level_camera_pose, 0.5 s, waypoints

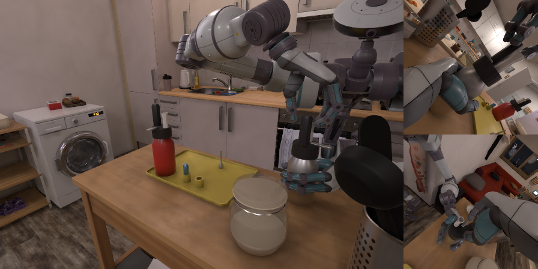R 261 159 537, -1 100 0, 92 1 -40, 34, tips 22 31 153, 30 85 155, 6 85 154. L 237 327 557, -93 8 35, 36 -1 93, 44, tips 22 -22 152, 30 -89 154, 6 -82 153. Base. Camera 409, -1 34 94, 100 3 0
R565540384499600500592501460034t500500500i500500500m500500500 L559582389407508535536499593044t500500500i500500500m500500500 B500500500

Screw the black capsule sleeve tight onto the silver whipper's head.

R564540384500600501579499561034i500501500 L559582389407507535535500593028t499486499i499510498
